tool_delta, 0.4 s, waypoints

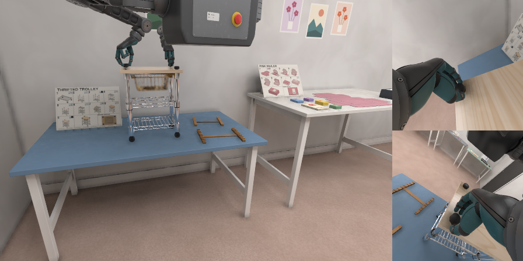R -166 83 1490, 0 100 0, 30 0 -95, 38, tips 15 20 124, 24 73 125, 6 73 126, -10 40 66. L -376 73 1236, 1 100 1, 86 -1 51, 22, tips 16 -27 124, 24 -64 126, 7 -64 125, -10 -43 55. Base. Camera 529, 1 34 94, 100 -2 0

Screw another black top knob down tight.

R500500500500500500501t500500500i500500500m500501500r500500500 L499496508500500500485t502481495i498511497m500508497r500500500 B500500500
